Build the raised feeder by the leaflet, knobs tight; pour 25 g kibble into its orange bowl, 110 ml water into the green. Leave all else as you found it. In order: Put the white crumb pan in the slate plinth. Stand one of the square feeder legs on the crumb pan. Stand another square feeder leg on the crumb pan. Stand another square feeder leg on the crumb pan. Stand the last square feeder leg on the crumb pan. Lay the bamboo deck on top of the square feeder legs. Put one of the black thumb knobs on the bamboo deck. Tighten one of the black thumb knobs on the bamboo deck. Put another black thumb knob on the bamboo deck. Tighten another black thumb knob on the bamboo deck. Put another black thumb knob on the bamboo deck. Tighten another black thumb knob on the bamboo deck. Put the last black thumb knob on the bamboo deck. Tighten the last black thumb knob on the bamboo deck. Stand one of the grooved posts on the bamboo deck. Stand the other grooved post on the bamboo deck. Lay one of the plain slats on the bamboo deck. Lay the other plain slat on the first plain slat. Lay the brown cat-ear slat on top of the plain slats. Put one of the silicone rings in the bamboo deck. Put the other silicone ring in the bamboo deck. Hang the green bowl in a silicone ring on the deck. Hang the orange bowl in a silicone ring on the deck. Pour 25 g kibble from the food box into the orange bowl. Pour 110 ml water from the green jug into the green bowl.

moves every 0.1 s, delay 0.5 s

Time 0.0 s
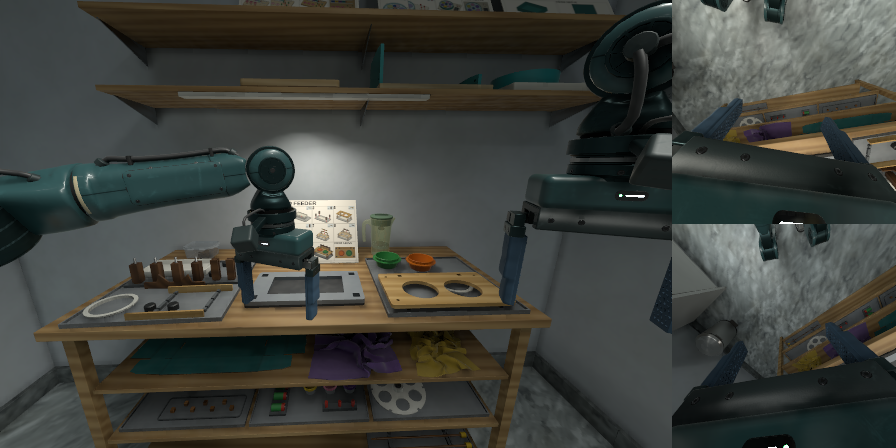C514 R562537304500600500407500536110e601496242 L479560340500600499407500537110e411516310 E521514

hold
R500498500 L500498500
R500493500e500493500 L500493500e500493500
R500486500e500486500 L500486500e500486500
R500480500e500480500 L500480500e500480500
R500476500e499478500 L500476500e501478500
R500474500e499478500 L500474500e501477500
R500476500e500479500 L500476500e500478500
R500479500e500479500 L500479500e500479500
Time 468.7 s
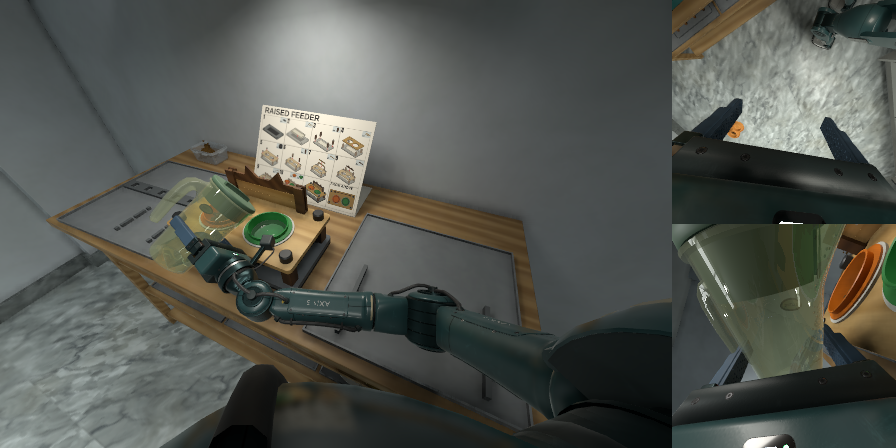C542 R429589346429479567525582551094e543599300 L389570254500600500542500409110e376545186 E485542

hold
hold
hold
hold
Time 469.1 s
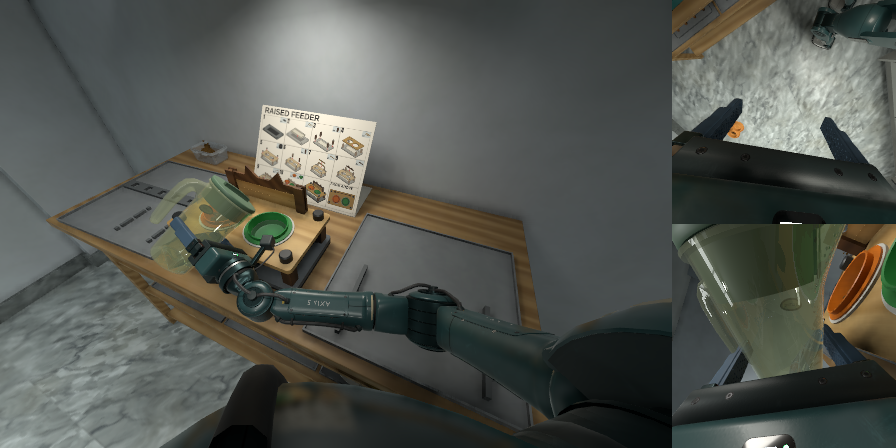C542 R429589346429479567525582551094e543599300 L389570254500600500542500409110e376545186 E485542

hold
hold
hold
hold
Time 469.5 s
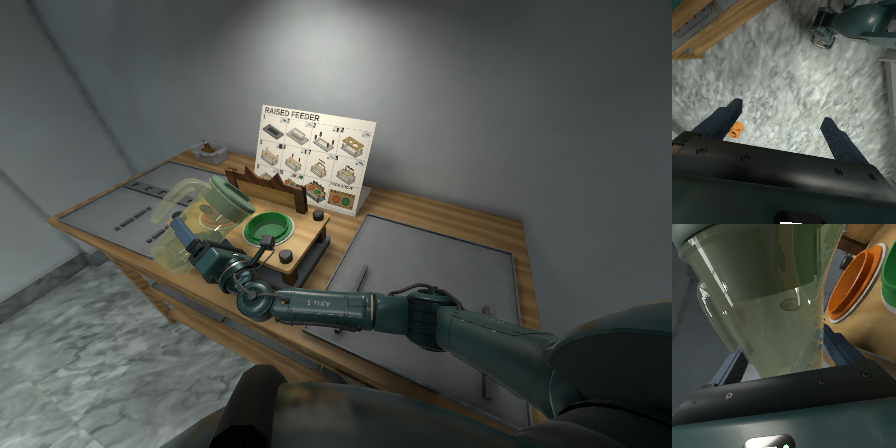C542 R429589346429479567525582551094e543599300 L389570254500600500542500409110e376545186 E485542

hold
hold
R500499499504500495500
R500499497508500490500e505493510
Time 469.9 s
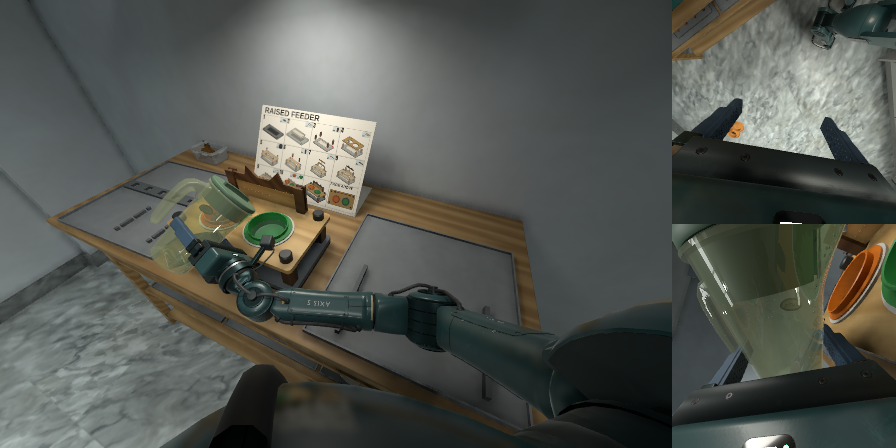C542 R429589346429479567525582551094e543599300 L389570254500600500542500409110e376545186 E485542

R501498498509500487500
R502497501509500488500
R503496502509500488500
R503496502509500488500
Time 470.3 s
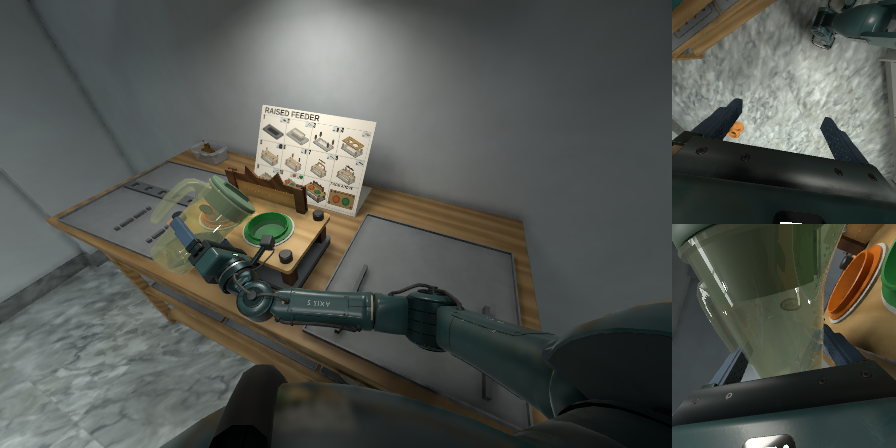C542 R429589346428480567527580553094e543599300 L389570254500600500542500409110e376545186 E485542

R504495503509500488500
R504492503509500488500
R503481503506500493500
R501466502
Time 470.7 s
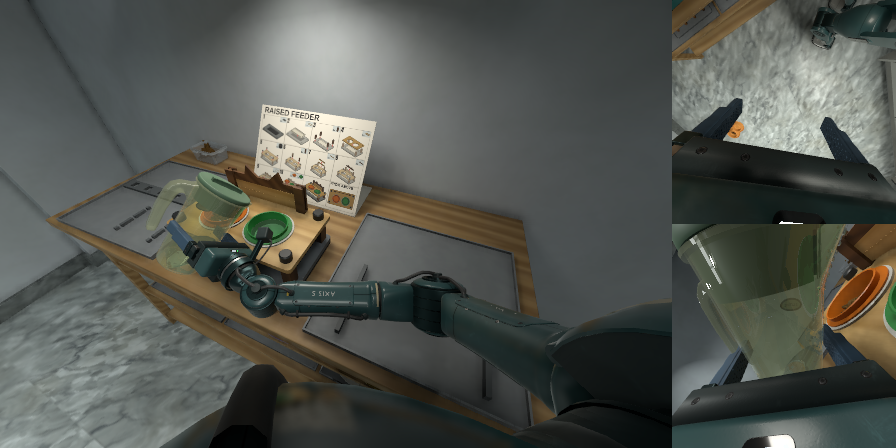C542 R429588346425485565541566563094e546595305 L389570254500600500542500409110e376545186 E485542

R500453501
R501445501500500500500e498468520
R506445505500502499500
R515451511500504498500
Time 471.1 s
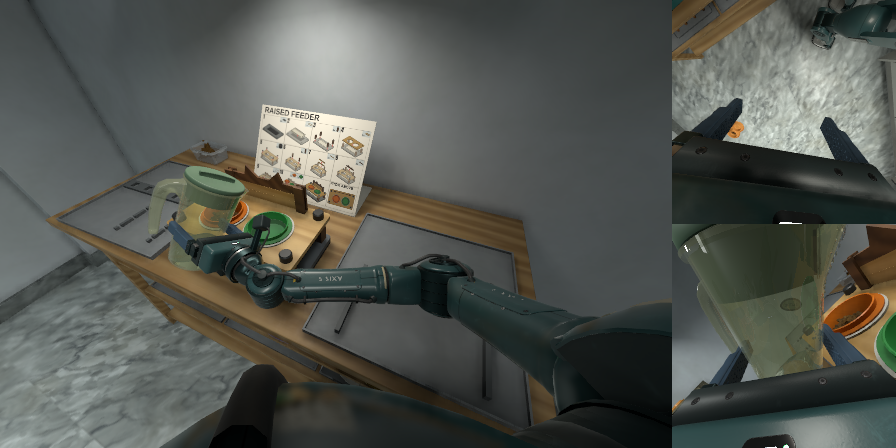C542 R431584347423490563550551570094e549589311 L389570254500600500542500409110e376545186 E485542

R529465520500508497500
R542481527501512495500
R549495531501513494500
R551502533500514494500
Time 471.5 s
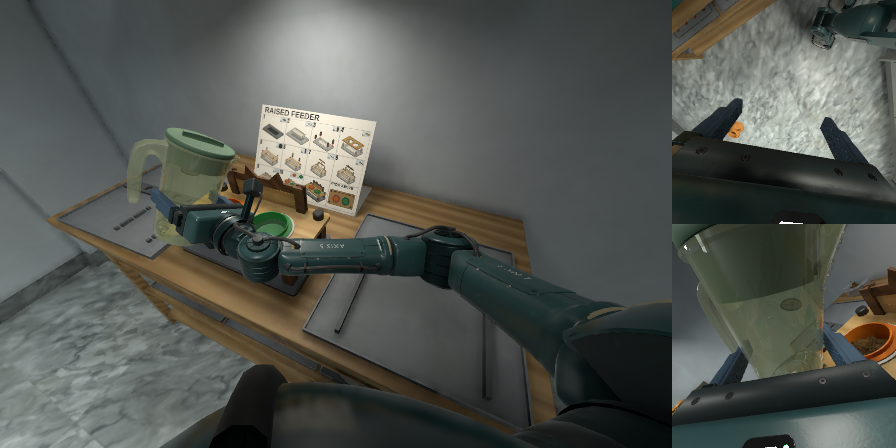C542 R432563348424491564552550569094e549577318 L389570254500600500542500409110e376545186 E485542

R550505533500514494500
R551505532500514493500
R551505532500514493500e530490498
R551504532501514494500e528490497
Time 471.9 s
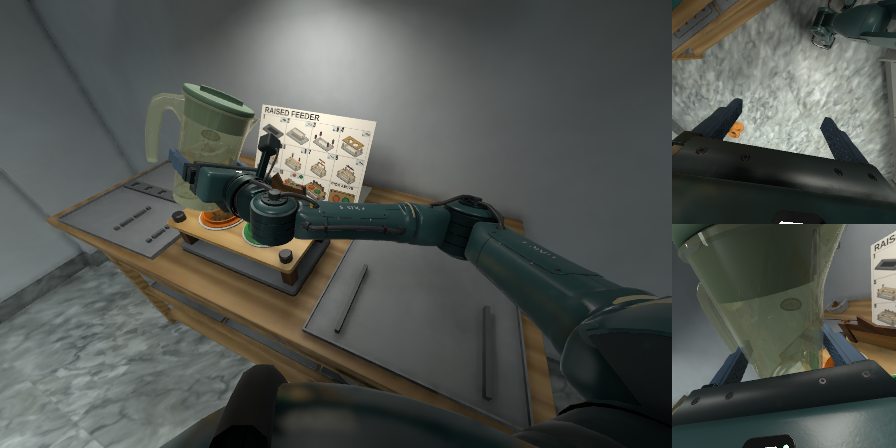C542 R448553358433496574565546561094e559568322 L389570254500600500542500409110e376545186 E485542

R551504532501514494500
R551505531500514493500
R553505531500514493500
R552504530500513494500
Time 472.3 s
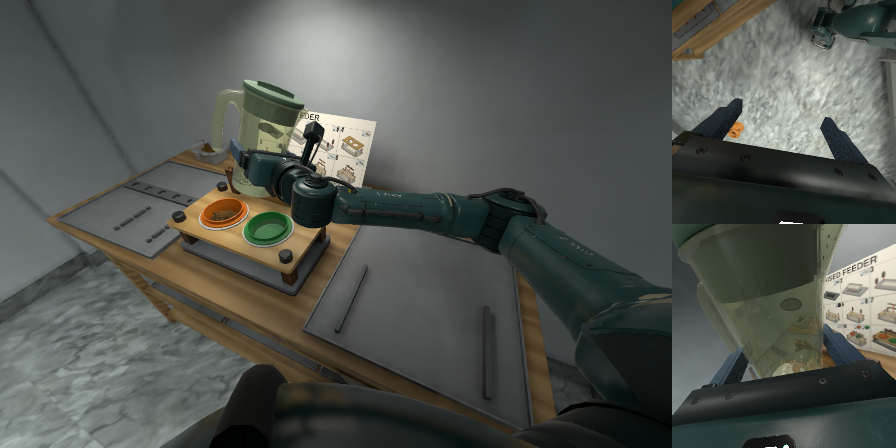C542 R470556371450502586580538546094e572565322 L389570254500600500542500409110e376545186 E485542

R552504531500514493500
R551504530501514493500
R551504530501514493500
R552504530500514493500e513493495
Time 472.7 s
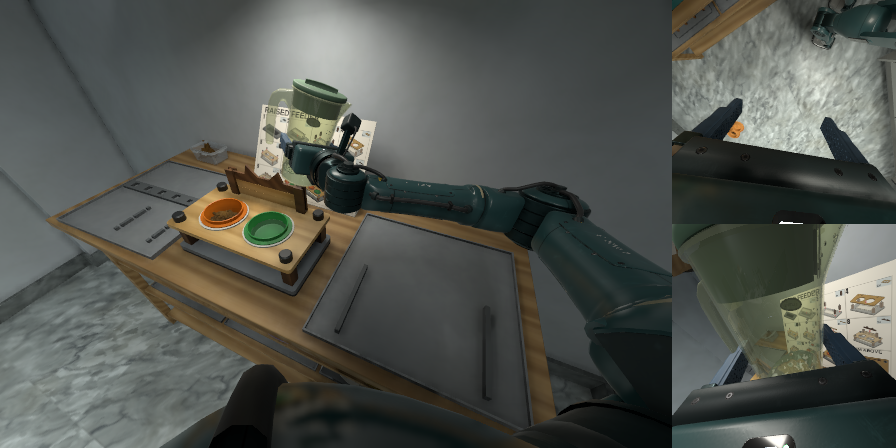C542 R492558385468506595591530529094e583562320 L389570254500600500542500409110e376545186 E485542

R551503529500514494500e511492496
R552503529501514494500
R552504529501514493500
R552505529500513493500
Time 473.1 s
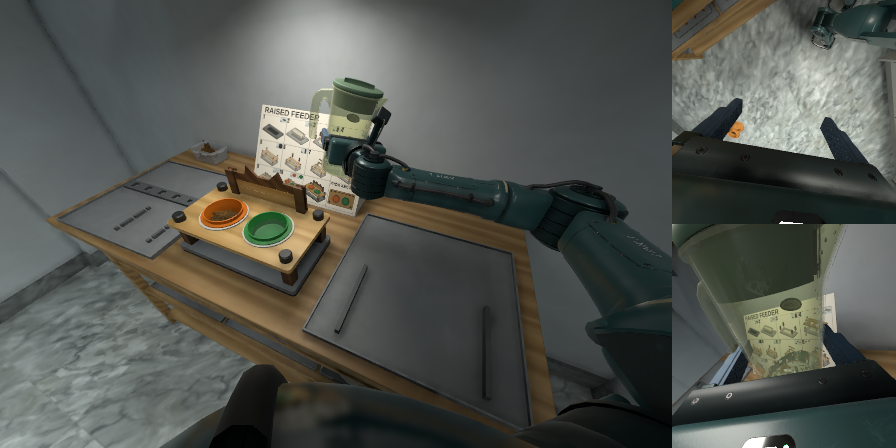C542 R514560398489508599598520509094e590560317 L389570254500600500542500409110e376545186 E485542

R549510527500513493500
R545518524500512494500
R532534517500509496500
R520546511500505497500
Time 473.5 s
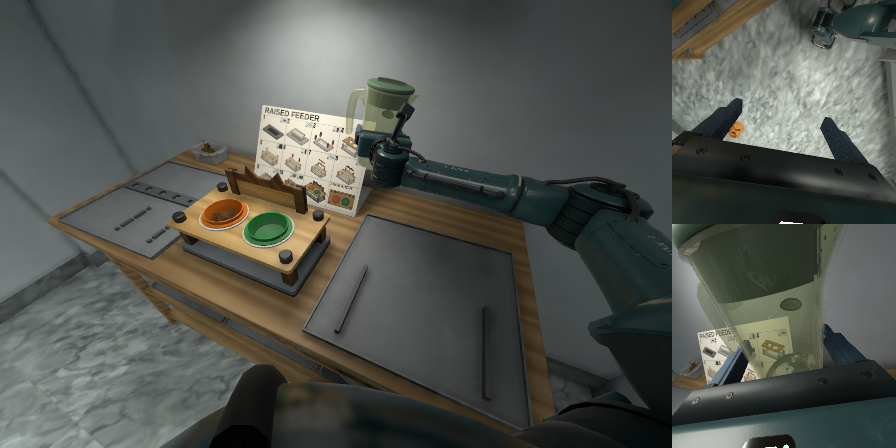C542 R536563411511507599599510489094e594558315 L389570254500600500542500409110e376545186 E485542

R509554504500502498500
R502555500e488520500
R499557498e485520500
R499554499
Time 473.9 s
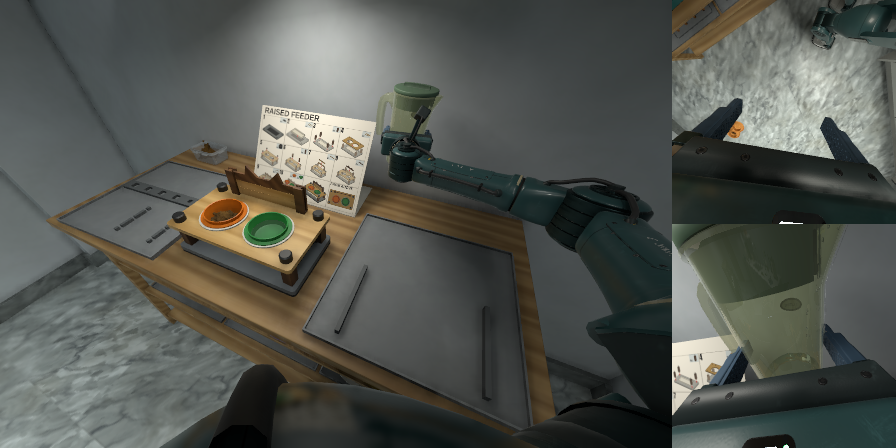C542 R555571421528506596596502472094e593560315 L389570254500600500542500409110e376545186 E485542

R499544499
R499532499
R500517499
hold
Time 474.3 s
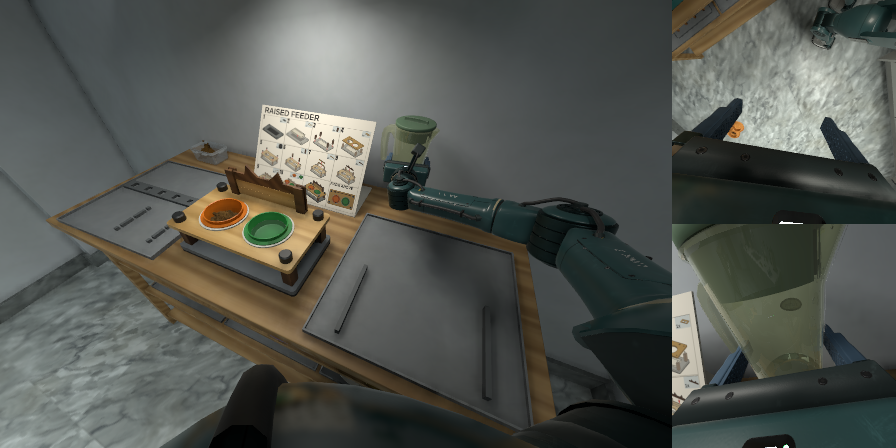C542 R558594422530505595595500470094e588569315 L389570254500600500542500409110e376545186 E485542

hold
hold
hold
R500500499501500500500
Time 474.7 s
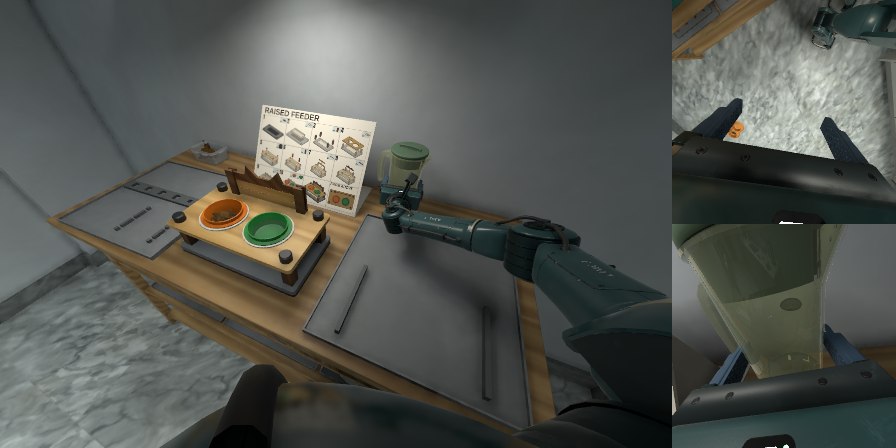C542 R558610422530506595595500470094e582576314 L389570254500600500542500409110e376545186 E485542

R500502498
R500505498
R500505499
R500505500
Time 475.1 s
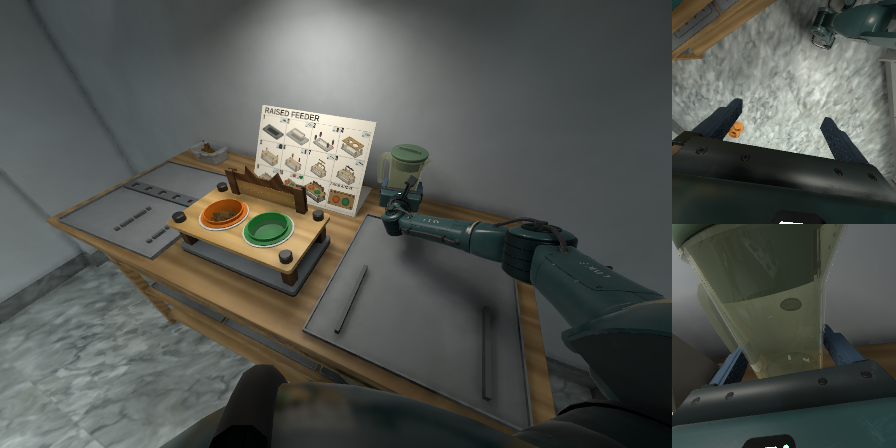C542 R558610422530506595595500470094e582576314 L389570254500600500542500409110e376545186 E485542

R500504500
R500504500
R500504499
R501505499
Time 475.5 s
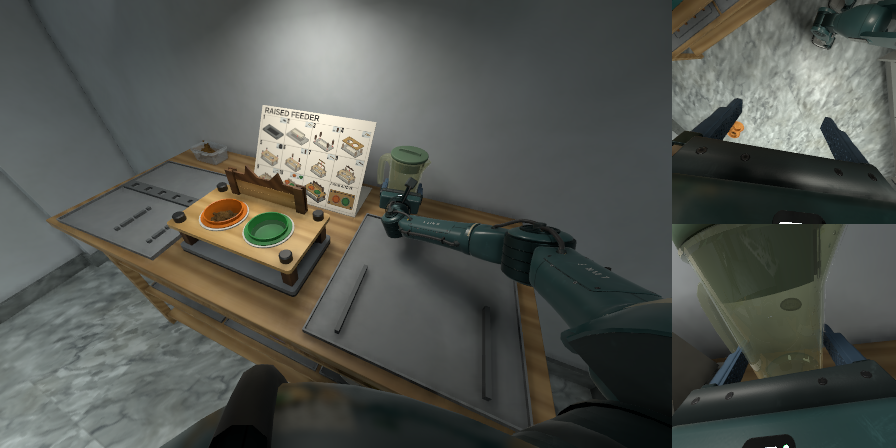C542 R558611422530505595595500470094e581577314 L389570254500600500542500409110e376545186 E485542

R501505500
R500499500
hold
hold
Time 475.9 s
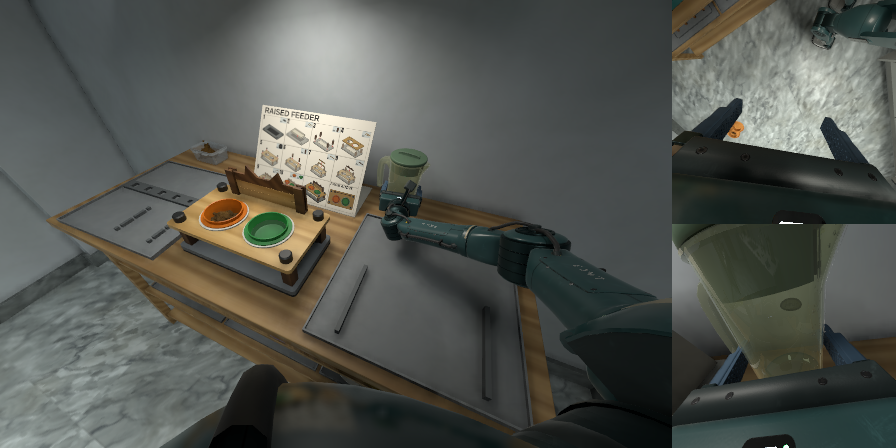C542 R558613422530505595595500470094e580578314 L389570254500600500542500409110e376545186 E485542

hold
hold
hold
R500500500500500500513
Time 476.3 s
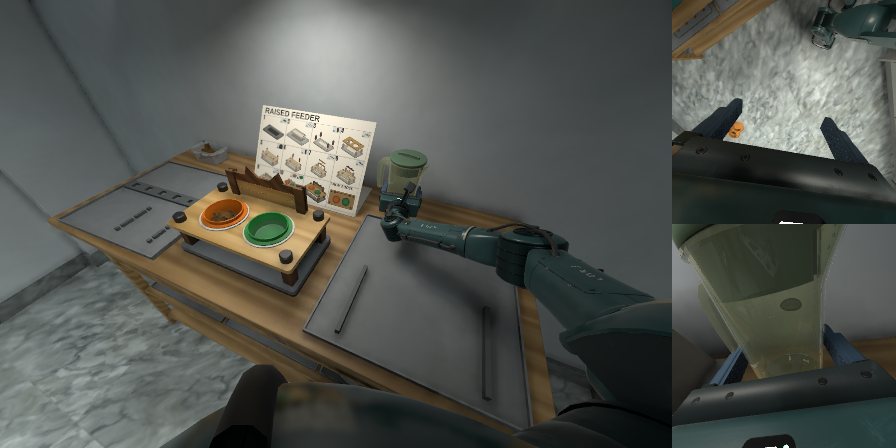C542 R557613422530505595595500470094e580578314 L389570254500600500542500409110e376545186 E485542

hold
hold
hold
R499500496
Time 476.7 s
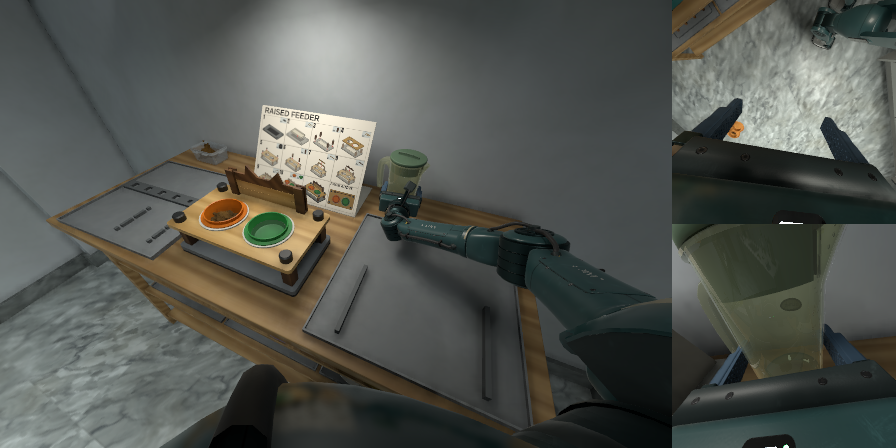C542 R558613422530505595595500470094e580578314 L389570254500600500542500409110e376545186 E485542

R496497484
R492495472
R489493465
R489493464
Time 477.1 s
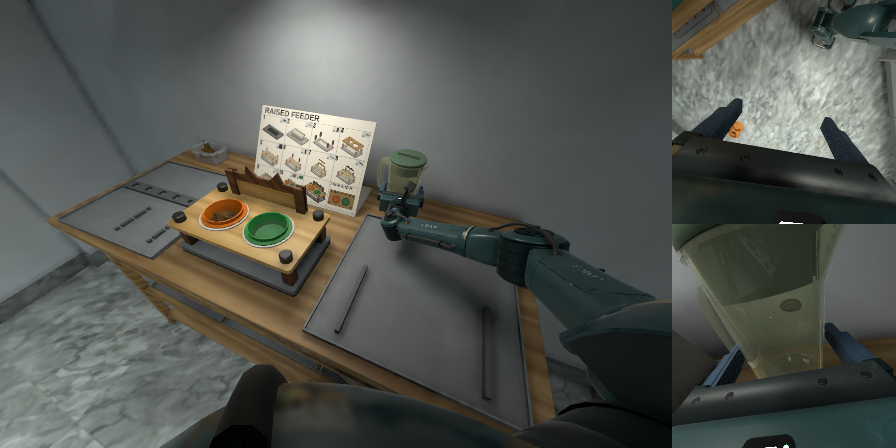C542 R558613422530505595595500470107e580578314 L389570254500600500542500409110e376545186 E485542

R491493468
R494493473
R501490476
R508485476
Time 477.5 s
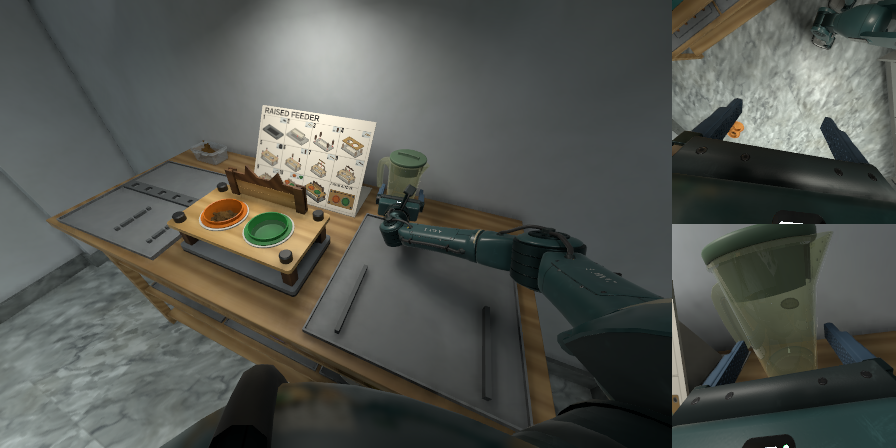C542 R554611412530505595595500470107e587578311 L389570254500600500542500409110e376545186 E485542

R514479470
R516476466
R517474464e530481485
R516474464
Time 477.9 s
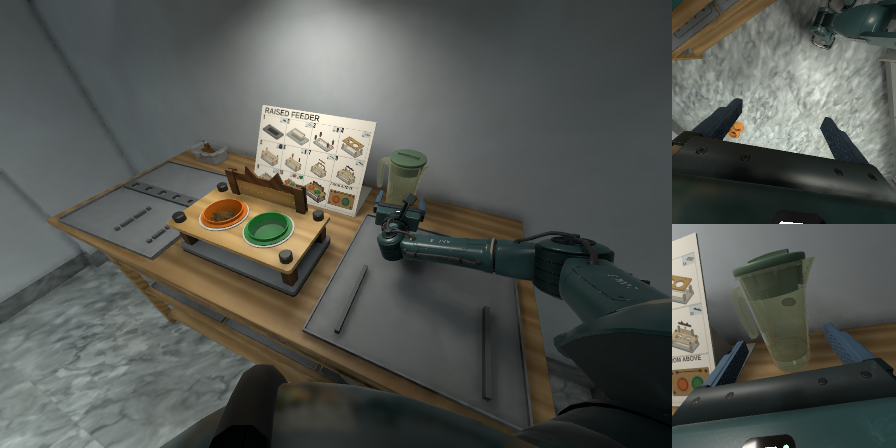C542 R552608399530505595595500470107e594577308 L389570254500600500542500409110e376545186 E485542

R516474464
R515476467
R513481474
R508487483
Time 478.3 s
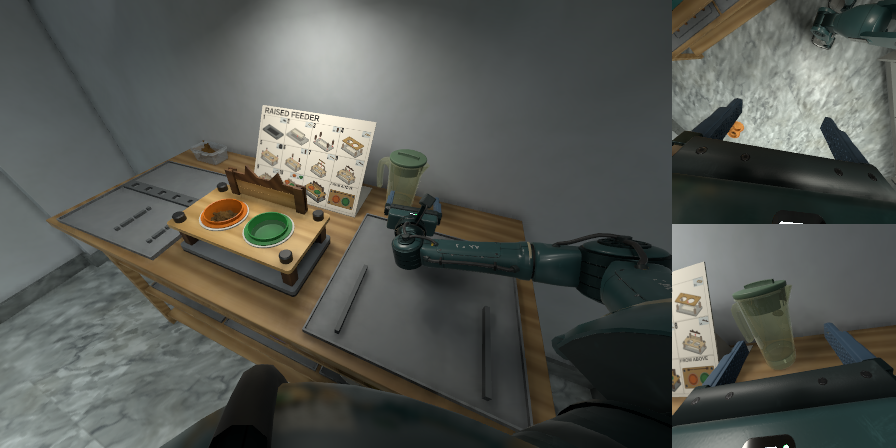C542 R558598386530505595596500470107e606571302 L389570254500600500542500409110e376545186 E485542

R504494492
hold
R500500500
hold
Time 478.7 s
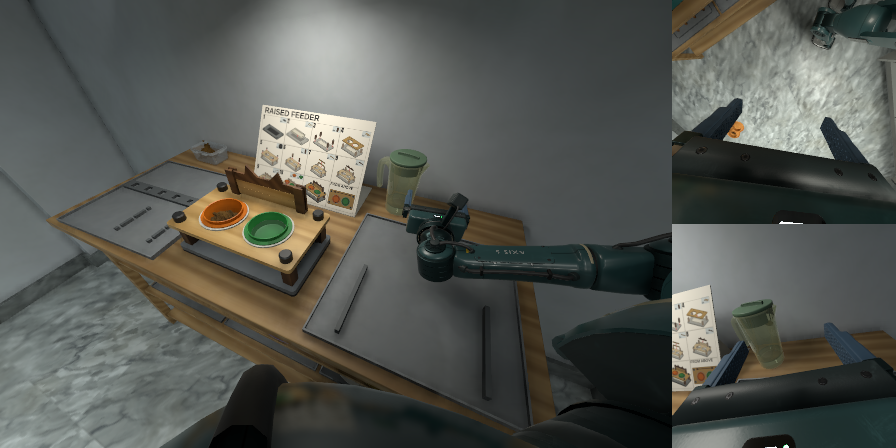C542 R564588372529505595596500471107e616564294 L389570254500600500542500409110e376545187 E485542

hold
hold
hold
hold
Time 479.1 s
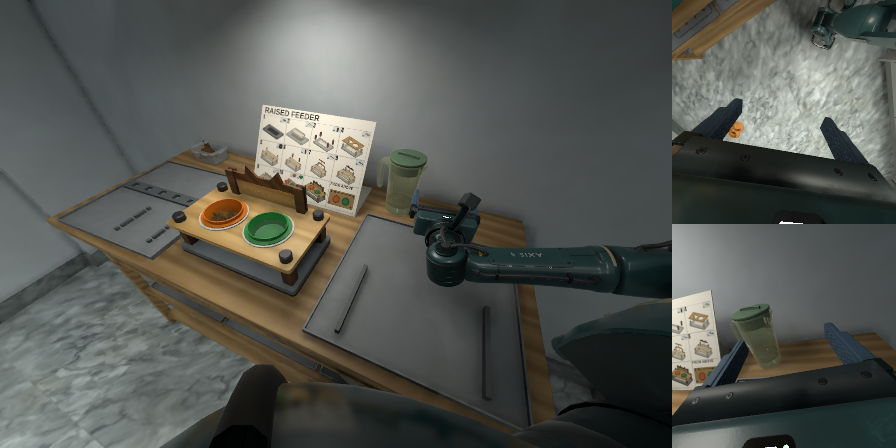C542 R566586369530505595595500470107e617562293 L389570254500600500542500409110e376545186 E485542

hold
hold
hold
hold
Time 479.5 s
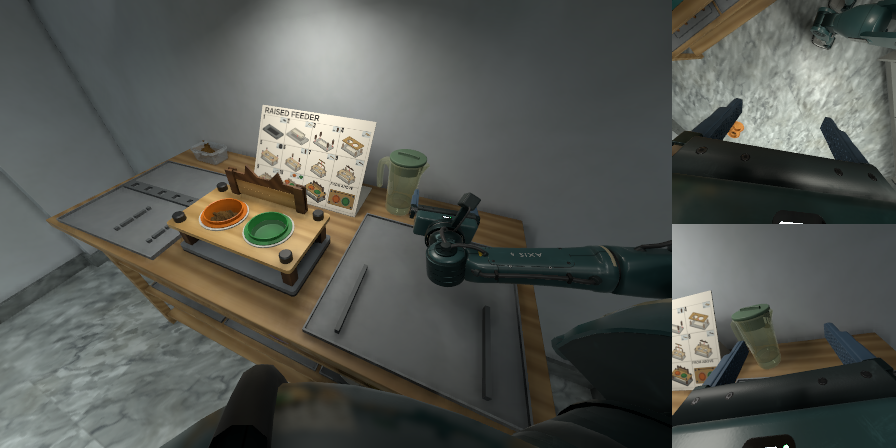C542 R565586369530505595595500470107e617562293 L389570254500600500542500409110e376545186 E485542

hold
hold
hold
hold
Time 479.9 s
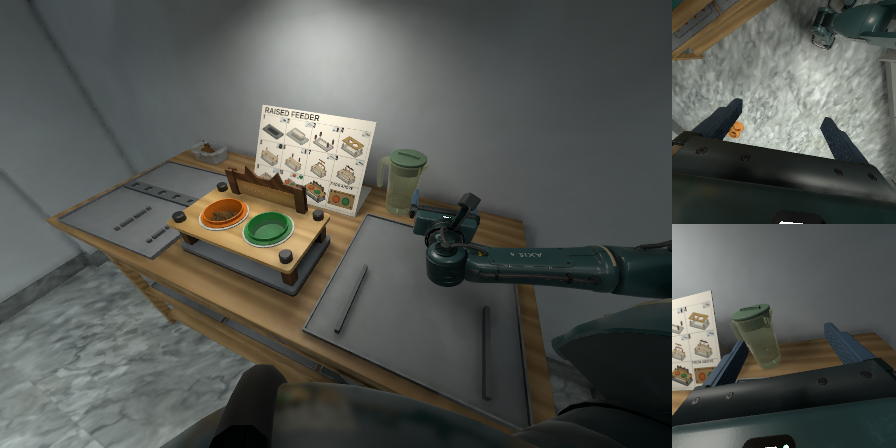C542 R565586369530505595595500470107e617562293 L389570254500600500542500409110e376545186 E485542

hold
hold
hold
hold
